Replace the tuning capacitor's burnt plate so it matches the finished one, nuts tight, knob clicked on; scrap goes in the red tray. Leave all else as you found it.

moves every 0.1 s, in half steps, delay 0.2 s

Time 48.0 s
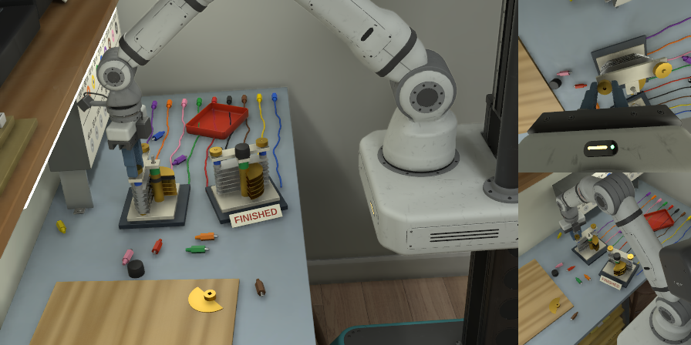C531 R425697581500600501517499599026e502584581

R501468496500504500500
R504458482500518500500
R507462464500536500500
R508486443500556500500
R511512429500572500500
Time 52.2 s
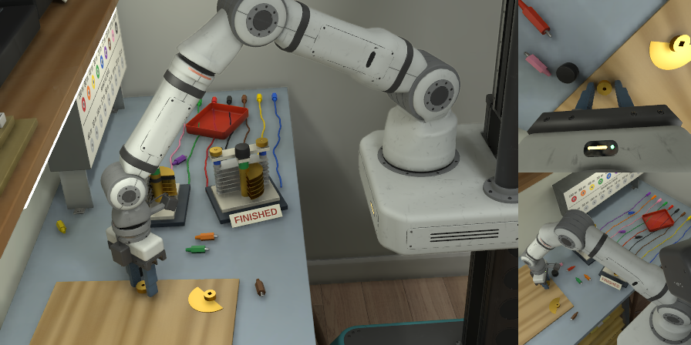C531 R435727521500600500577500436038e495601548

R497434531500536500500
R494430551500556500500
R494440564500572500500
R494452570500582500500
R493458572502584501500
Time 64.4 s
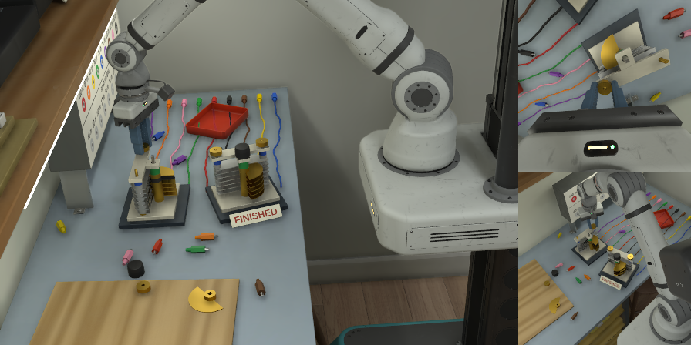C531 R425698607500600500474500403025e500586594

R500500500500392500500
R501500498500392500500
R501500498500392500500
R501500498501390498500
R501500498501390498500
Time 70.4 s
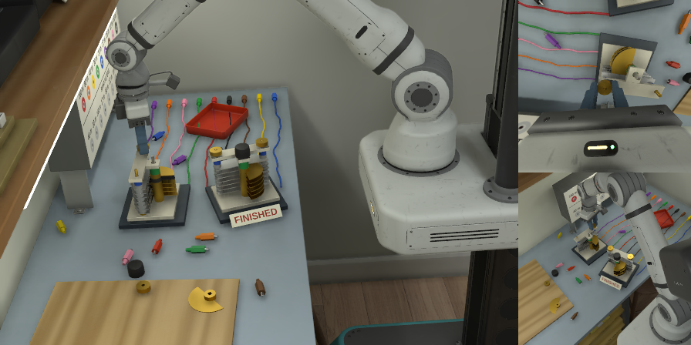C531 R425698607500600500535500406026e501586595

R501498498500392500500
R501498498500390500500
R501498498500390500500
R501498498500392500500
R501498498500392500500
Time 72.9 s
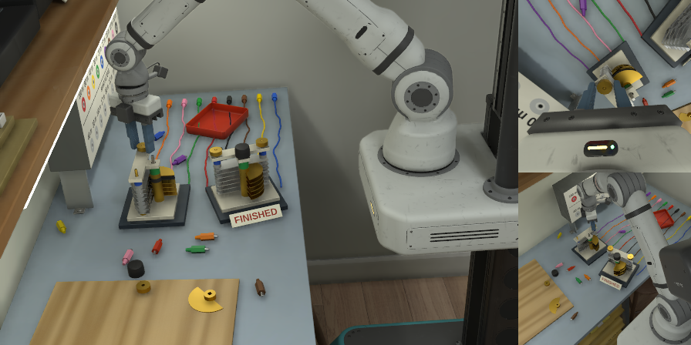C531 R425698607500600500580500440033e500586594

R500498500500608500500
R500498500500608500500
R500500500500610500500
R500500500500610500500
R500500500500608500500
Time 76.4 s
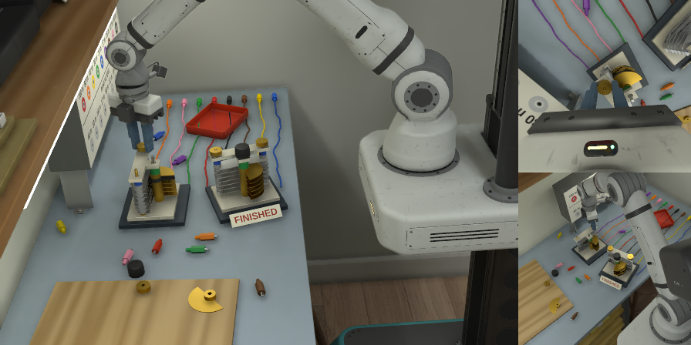C531 R425698607500600500592500462026e501586594

R500494500500392500500
R500494500500392500500
R500494500500392500500
R500494500500390500500
R500494500500398500500
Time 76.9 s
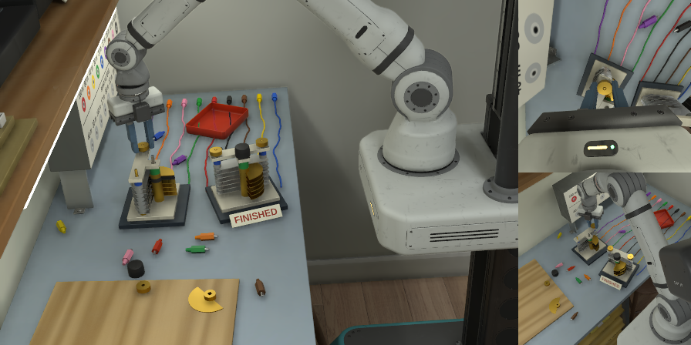C531 R425698607500600500581500559026e501586594

R500494500500436500500
hold
hold
hold
R500498500500500500500
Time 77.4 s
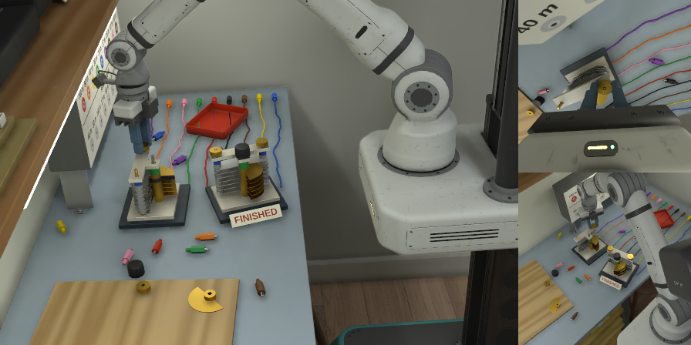C531 R425698607500600500534500594026e501586595

hold
hold
hold
R500500500
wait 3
R500496500500542500510
R500494500500586500508
R500494500500600500500
R503496499500602500500
R503502499501602498500
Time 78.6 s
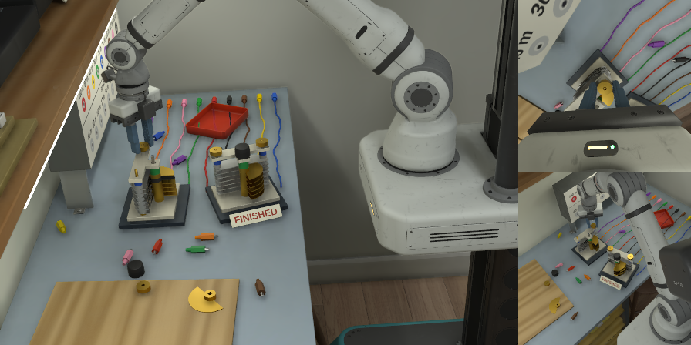C531 R424697607500600500568500573033e501586595

R500502500501602498500
R500500500500602500500
R502500501500602500500
R502500501500600500500
R500502500500600500500
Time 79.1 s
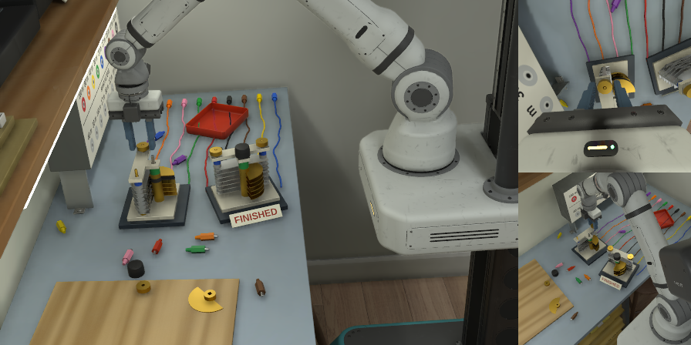C531 R425697607500600500599500486034e501586594

R500500500500602500500
R500500500500602500500
R500500500500602500500
R500500500500602500500
R500500500500602500500
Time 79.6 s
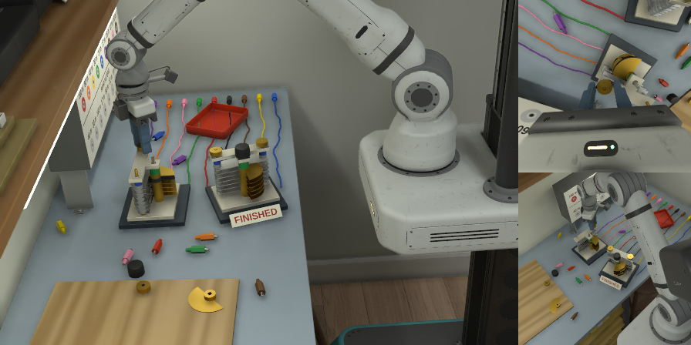C531 R425698607500600500545500411034e501586595

R500500500500586500467
R501500498500516500500
R500500500500440500500
R500498500500404500500
R500498500500398500500
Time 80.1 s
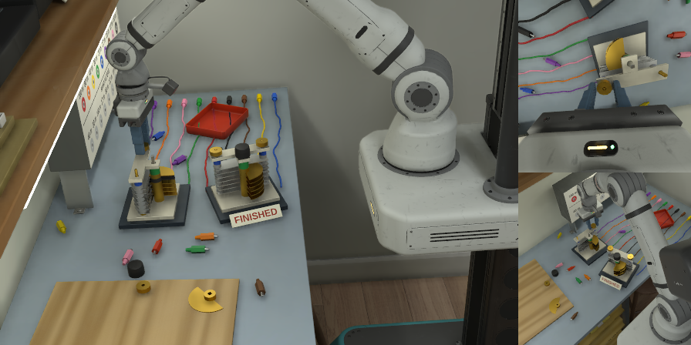C531 R425698607500600500495500400028e501586594

R500498500500398500500
R501498498500398500500
R501496498500398500500
R501496498500400500500
R501496498500400500500
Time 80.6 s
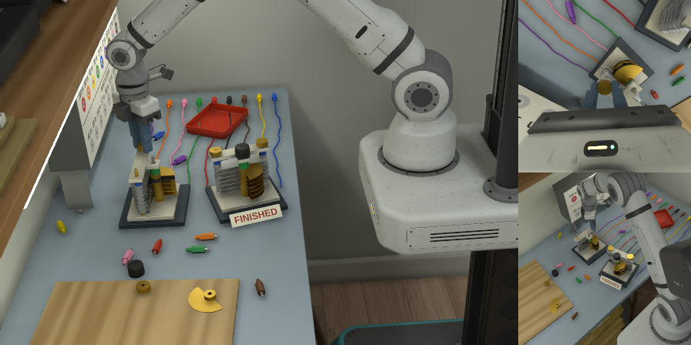C531 R425698607500600500579500438025e501586595

R501496498500398500500
R500496500500398500500
R500498500500398500500
R500498500500398500500
R500498500500398500500
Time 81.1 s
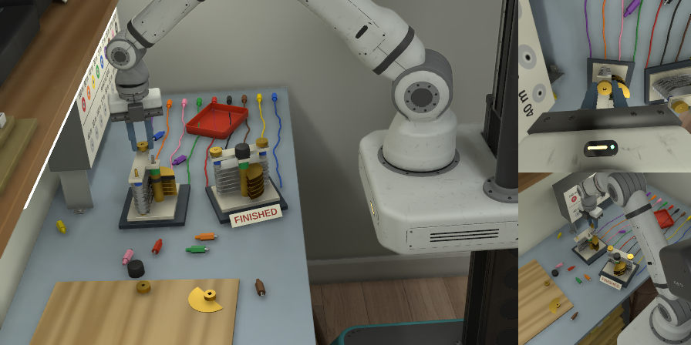C531 R425697607500600500596500529025e501586594

R500498500500398500500
R502498501500406500500
R502498501500442500500
R500500500500480500500
hold
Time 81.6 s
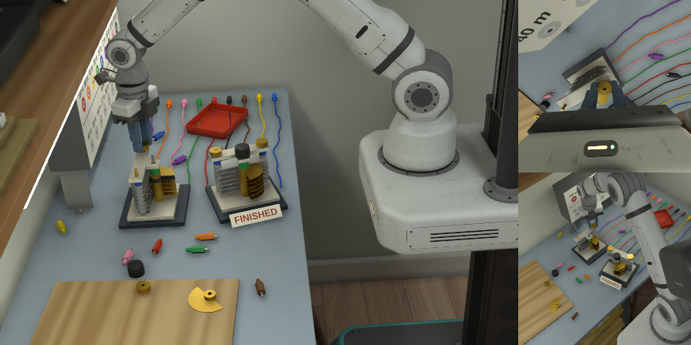C531 R425697607500600500537500593025e501585594

hold
R500482500500500500500
R503466497
R511458476
R521462452
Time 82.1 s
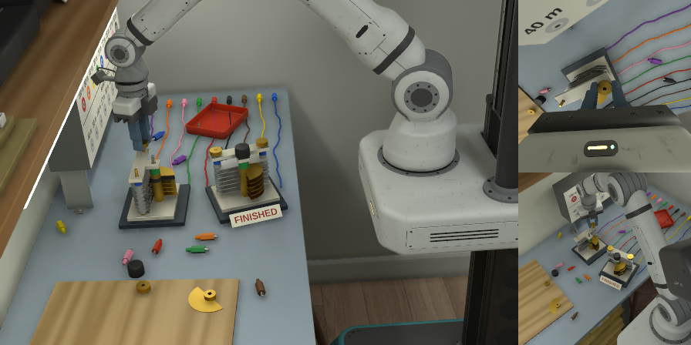C531 R424695607500600500534500594025e501585594

R531476426
R540492408
R540502402
R540506402
R539516404
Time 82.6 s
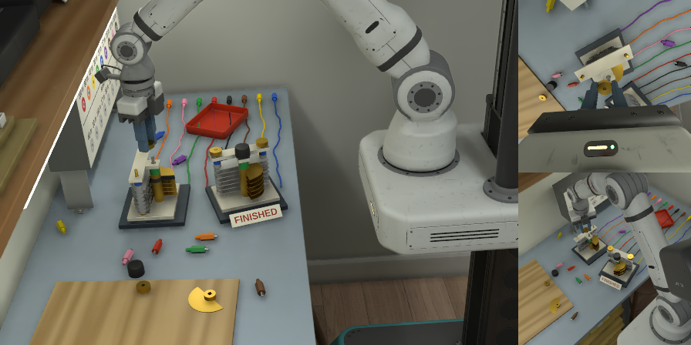C531 R432688589500600501534499594025e509577587

R539530410
R531556426
R523580442
R520594452
R518594456
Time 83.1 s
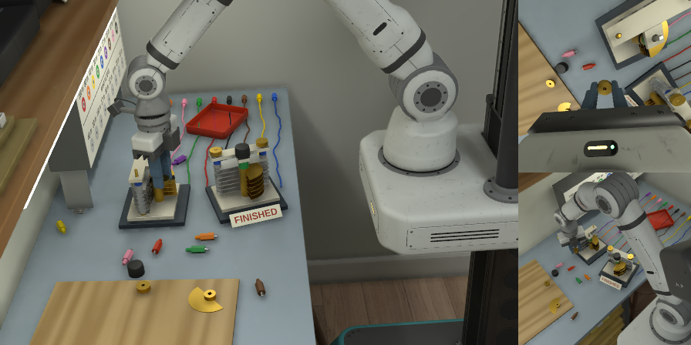C531 R442698566500600501534499594025e511575575

R514586467
R509578482
R505566491
R501554496
R500534500
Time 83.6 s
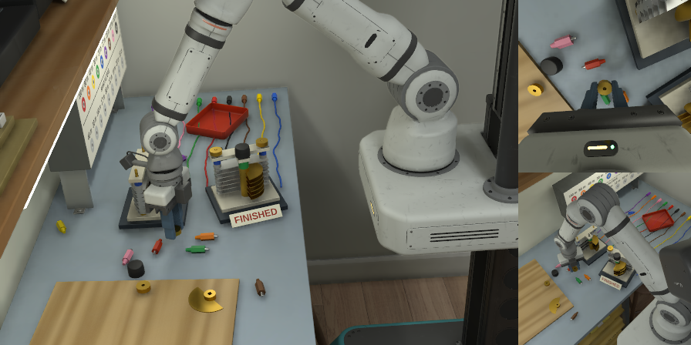C531 R446722557500600500534500594025e500586568

R500518500
R500506500
hold
hold
R500500500
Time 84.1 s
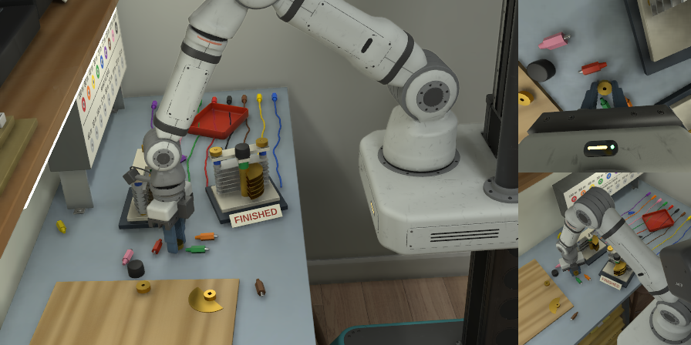C531 R446729557500600500534500594025e496592567

hold
hold
hold
R500500500500500500513
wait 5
R500494500
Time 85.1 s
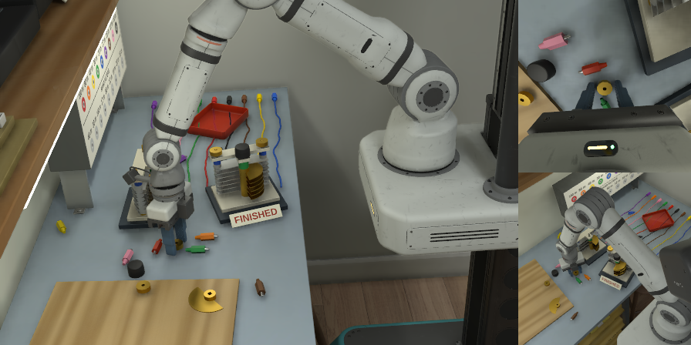C531 R446729557500600500534500594038e496592567

R502480501
R501458503500502500535
R498434506500504500500
R493418512500510500500
R489412526500524500500
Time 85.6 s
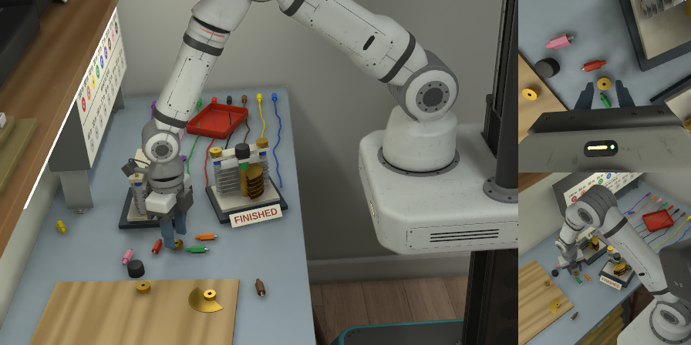C531 R446723557500600500535500594045e498589567

R484410537500534500500
R480412544500540500500
R478418549500546500500
R473432558501554498500
R467452569501564498500
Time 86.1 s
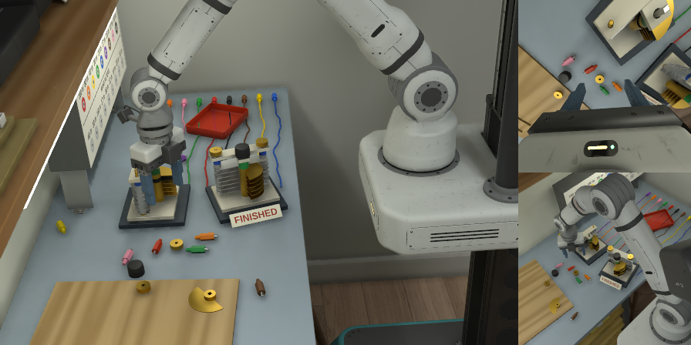C531 R442699566499600500559500581073e509577574

R463476578500572500500
R462492580500574500500
R464500576500570500500
R471504564502560501500
R480510544502540501500
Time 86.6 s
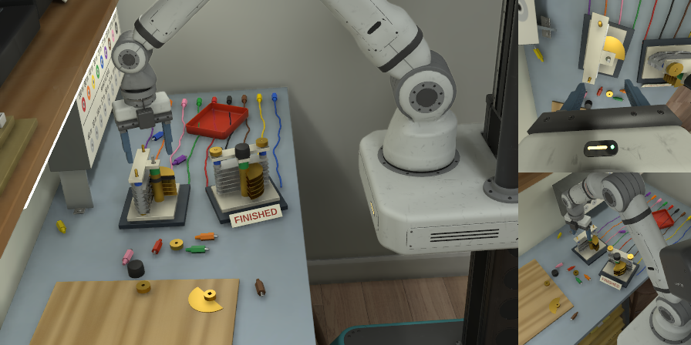C531 R432690586500600500596500529073e509577583

R489510524500522500500
R497506509
R499502502
hold
hold
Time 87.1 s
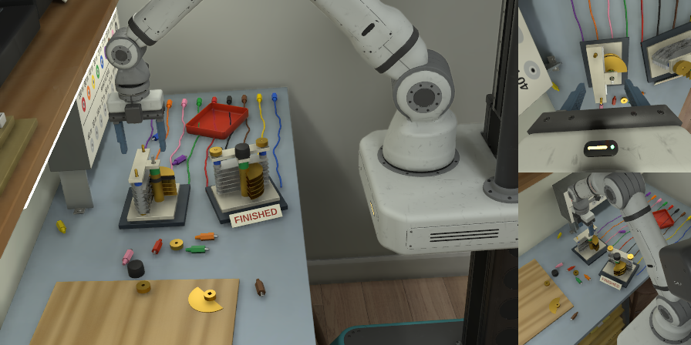C531 R428692594500600500600500503073e505580588

hold
R500508500
R500520500
R500532500500502500500
R500536500
R501530498
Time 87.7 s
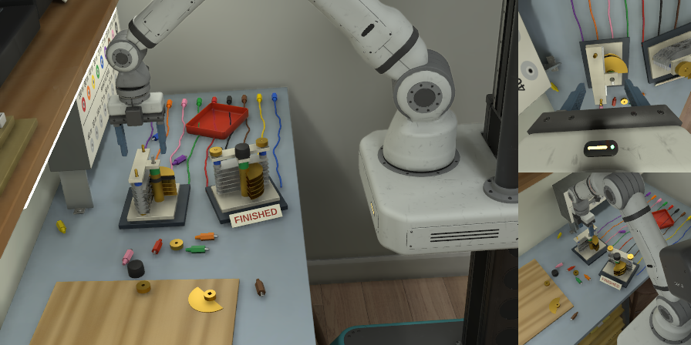C531 R428694594500600500600500503073e504581588

R500520500
R500510500
hold
hold
R500500500500500500494
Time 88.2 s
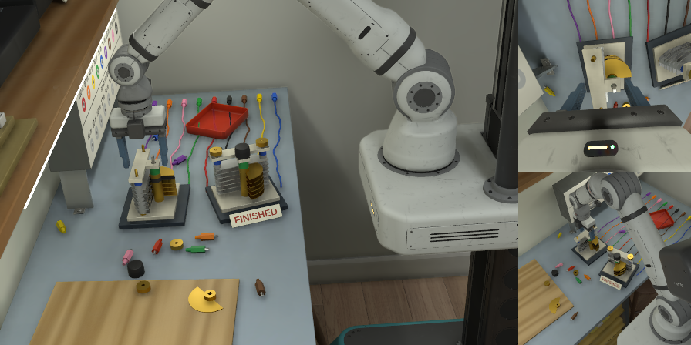C531 R428701594500600500600500502073e501584588

hold
hold
hold
R502498501500500500494
hold
R500500500500500500494
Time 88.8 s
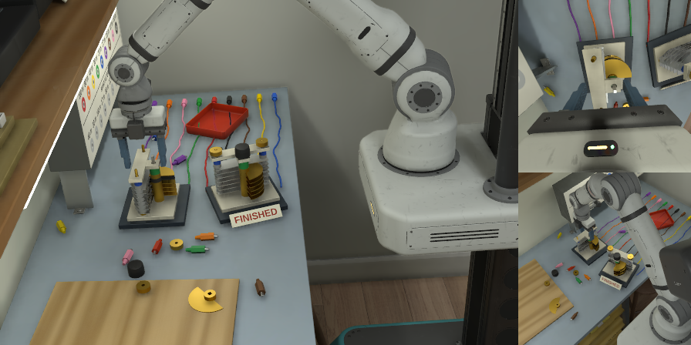C531 R428701594500600500600500502062e501584588

hold
R501500498500500500494
hold
R500500500
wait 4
R500502500
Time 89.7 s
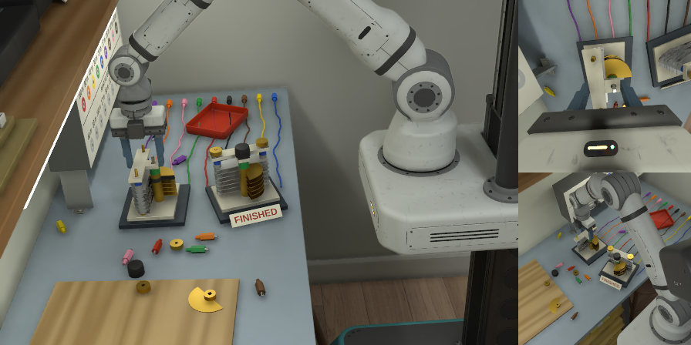C531 R428701594500600500600500502057e501584588

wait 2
R502488501
R502470501
R502456501
R504452495
R525456477
R547462458
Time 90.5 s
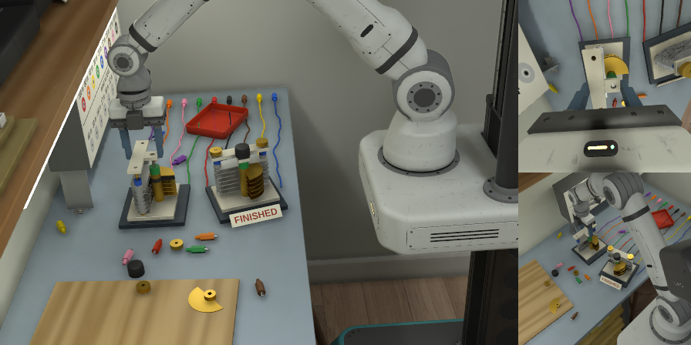C531 R428694594500600500600500502057e504582588

R566474441
R575488434
R578496431
R580500431
R578508432
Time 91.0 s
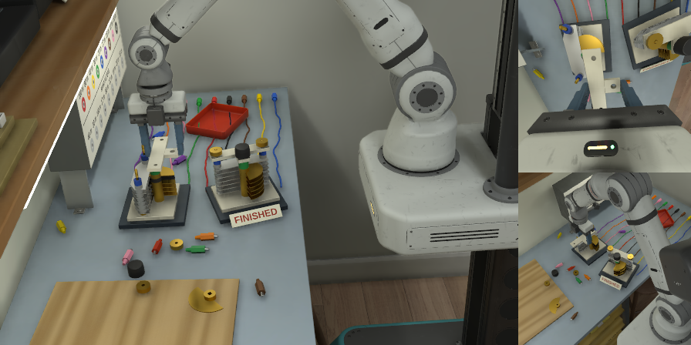C531 R444687580500600500600500502057e516572582

R574520436
R566542441
R560562447
R553576453
R547580458
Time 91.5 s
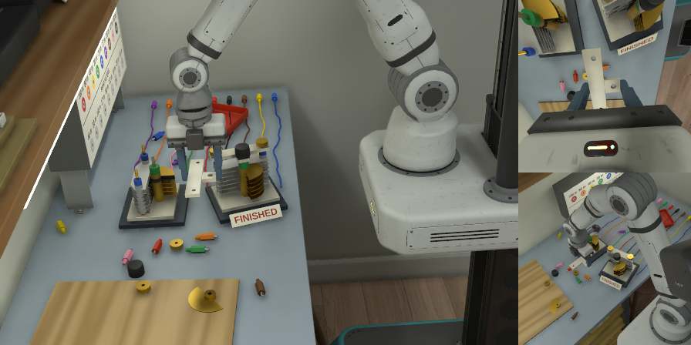C531 R464694563500600500600500502057e526566575

R543584463
R538582467500500500500
R529574474
R521564482
R512554490
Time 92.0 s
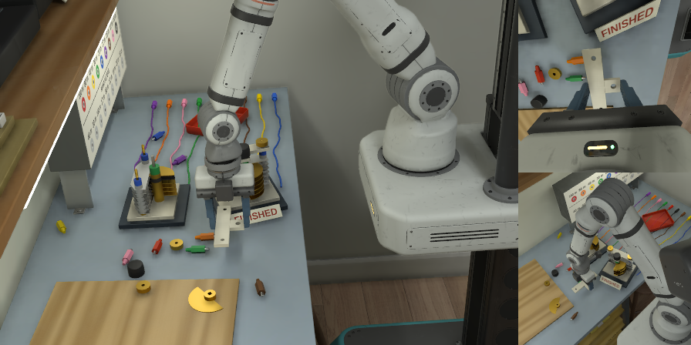C531 R476716552500600500600500502057e517573566

R506546496
R503532499
R500518500
hold
hold
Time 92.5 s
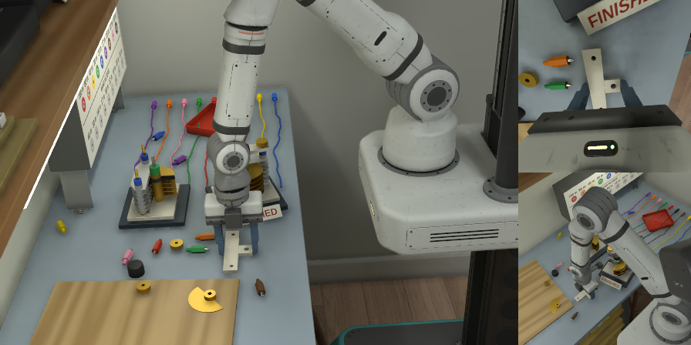C531 R478729550500600500600500502057e507582560

R500500500
R500500500
hold
hold
R500500500500500500512
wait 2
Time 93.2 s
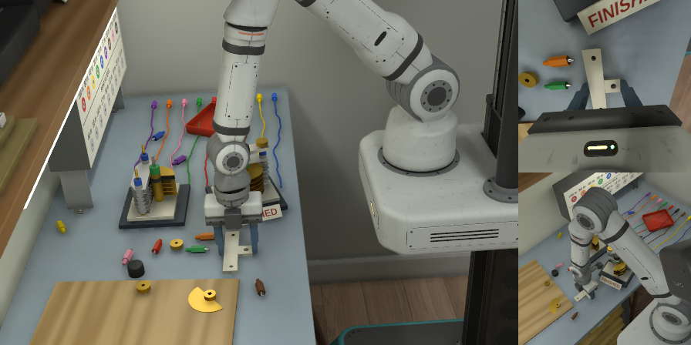C531 R478729550500600500600500502057e507582560

hold
R500498500
R499486502
R497468503500500500494
R484444509
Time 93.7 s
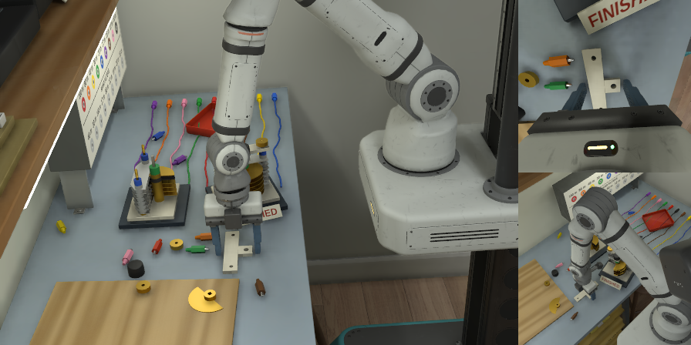C531 R478729550500600500600500502069e507582560

R467426520500500500494
R448424532500500500494
R433430539
R422436544500500500494
R422438546
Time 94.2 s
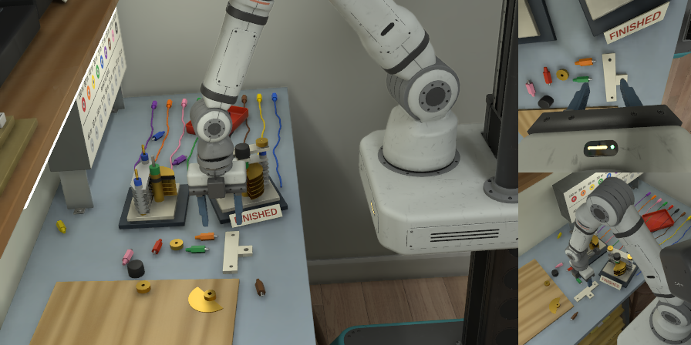C531 R469712556500600500600500502057e515573567

R421440548500500500494
R419444547
R415452548500500500494
R413458552
R413472552501500503494
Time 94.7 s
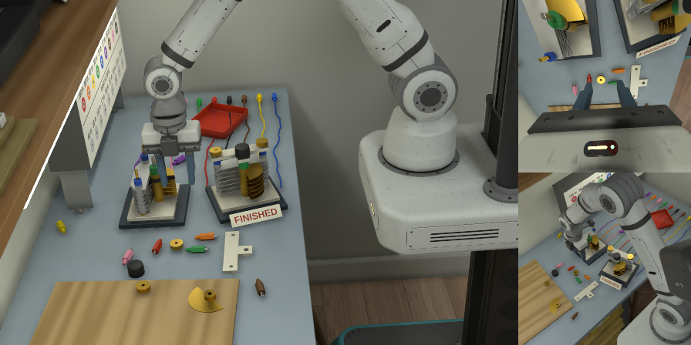C531 R447695568500600500600500502040e515572575

R416486548
R436502536500500500500
R462512522
R484510509
R495502502
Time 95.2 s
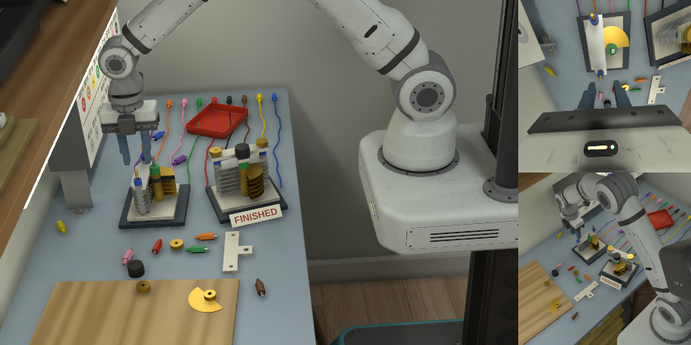C531 R426691580501600499600499502033e505580581

R499500502501500503497
hold
R501500498500500500500
hold
R500500500
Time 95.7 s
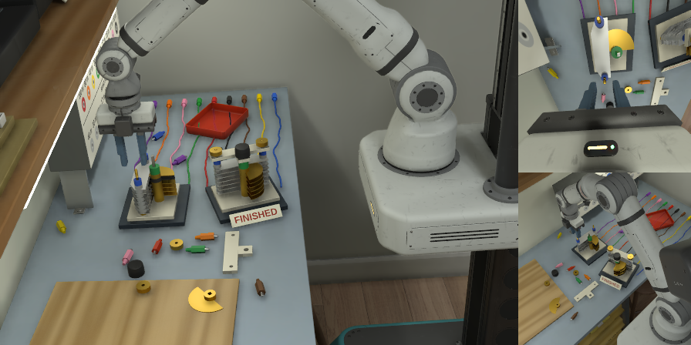C531 R425692581499600500600501502030e504582582

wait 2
R500514500
R500528500
R500540500
R500544500
R503540499
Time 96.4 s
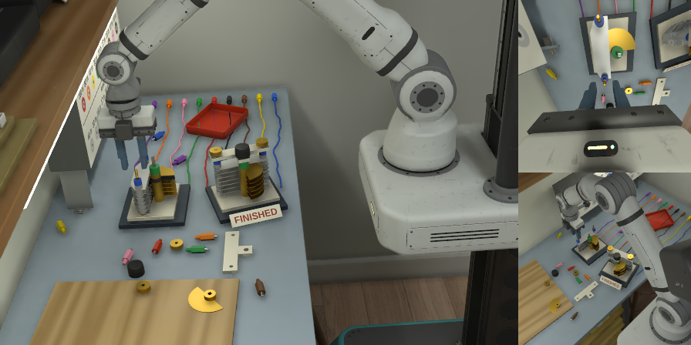C531 R425695581500600500600500502030e502583582

R503530499
R500514500
R500504500
hold
R502500501500500500494
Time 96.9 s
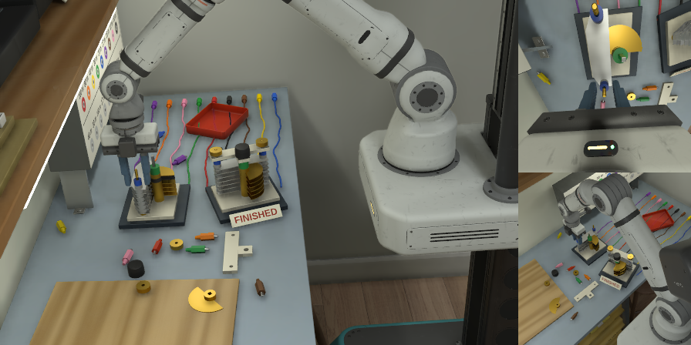C531 R425704581500600500600500502030e499587582

hold
R500500500500500500494
R500498500500500500494
hold
R500500500500500500494
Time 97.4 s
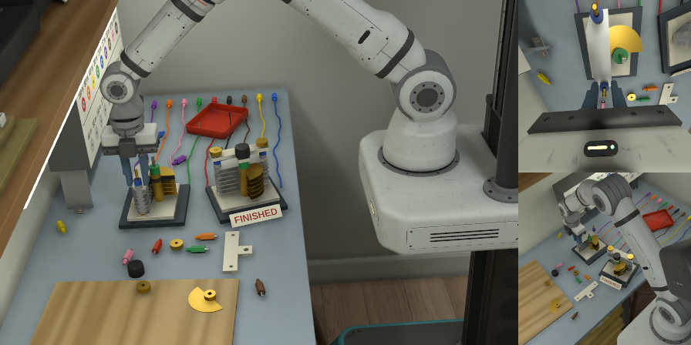C531 R425704581500600500600500502023e499587582

hold
R500500500500500500495
hold
R500500500500500500495
R500500500500500500504
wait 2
R500484500
R500466500
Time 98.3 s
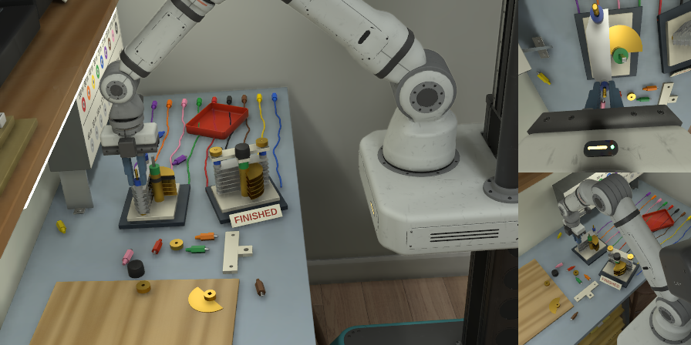C531 R425704581500600500600500502015e498587582

R500454500
R501450503500502500500
R502452518500514500500
R501454539500530500500
R502470571500552500500
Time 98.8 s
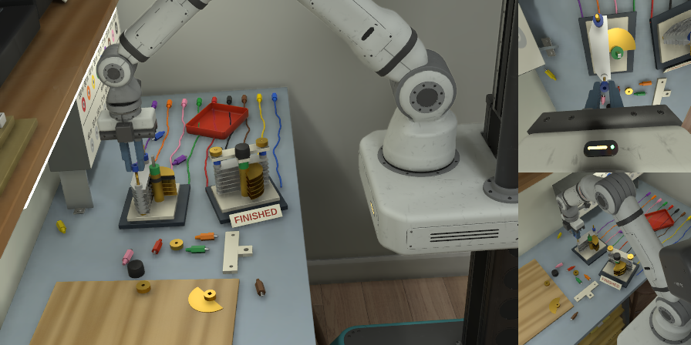C531 R425694581500600500600500501015e502583582

R503488597500572500500
R505502608500582500500
R505508610501584498500
R504520606501580498500
R502538599502574501500
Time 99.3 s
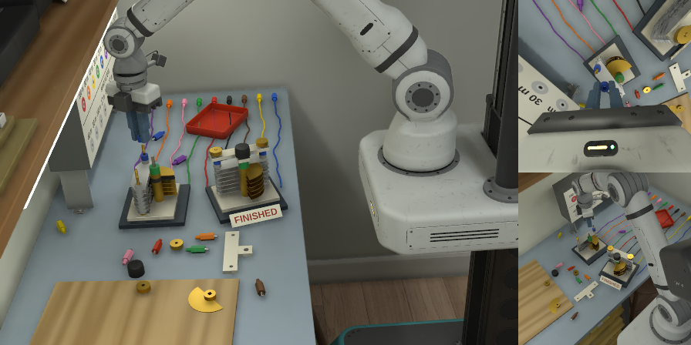C531 R426689604500600500583500444015e505581591

R504564584502564501500
R503582567502552501500
R502594554500542500500
R502596548500536500500
R501588532502524501500
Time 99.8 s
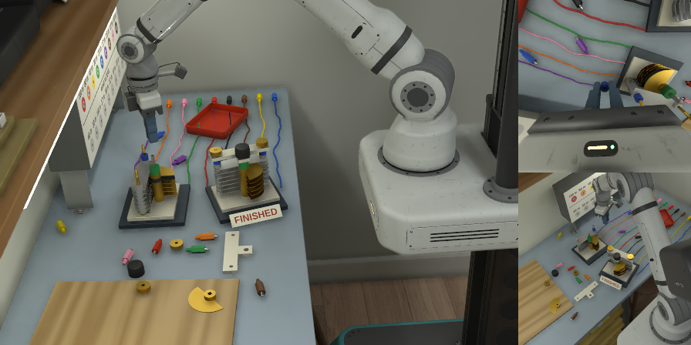C531 R426705628500600500535500406015e500590604

R500576517502512501500
R502558507500506500500
R501542503
R500522500
hold
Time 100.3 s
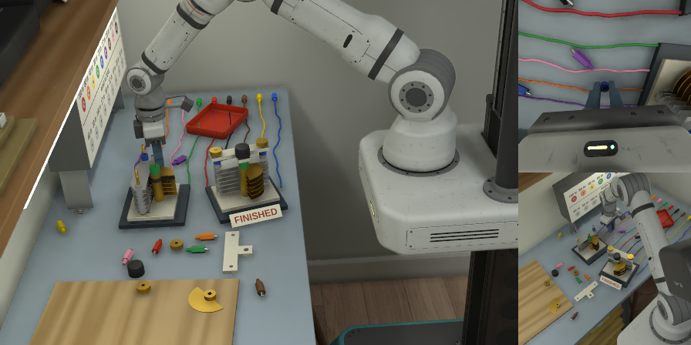C531 R427726634501600500519500402015e492603611

hold
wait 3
R500504500
R500508500
R500510500
R500508500
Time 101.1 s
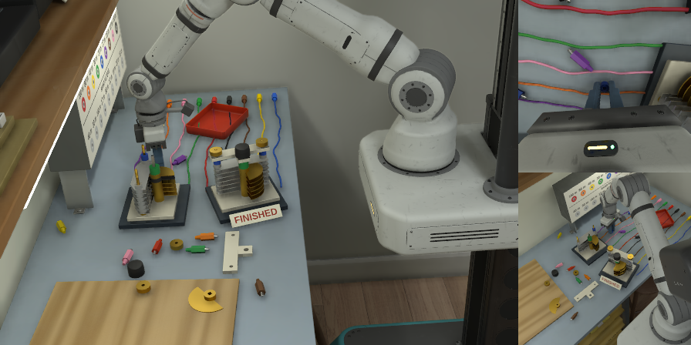C531 R427728634500600500520500402015e491605612

R500500500
hold
hold
hold
hold
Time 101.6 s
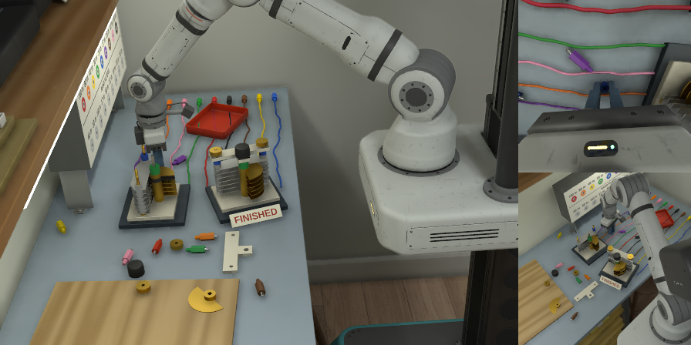C531 R427729634500600500520500402015e490606612

hold
R500500500500500500512
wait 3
R502498501
R502486501
R500470500499500502503
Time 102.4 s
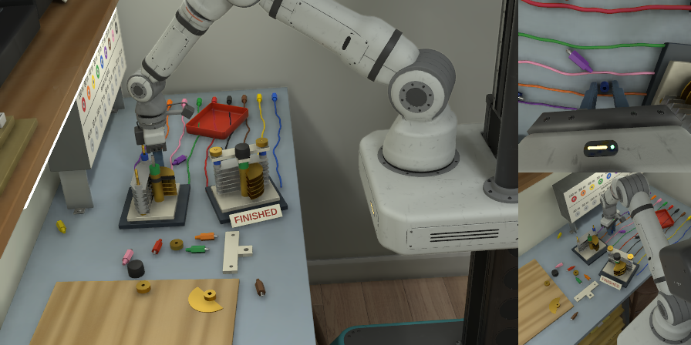C531 R427729634500600500520500402027e490606612

R499444496500494500500
R500420489500484500500
R498406476500464500500
R498404459500440500500
R495408449500424500500
